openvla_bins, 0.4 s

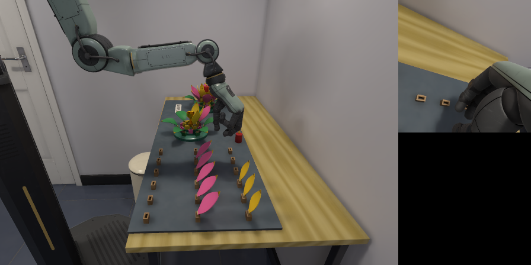R 83 -14 797, -25 85 47, 89 39 -23, 17, tips 19 38 148, 31 74 150, 8 74 150, -13 49 79. Base. Camera 509, 0 -88 -47

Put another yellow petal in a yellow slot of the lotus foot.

167 166 81 127 84 101 38 128 128 128 128 128 128 128 128 128 128 128 128 128 128 128
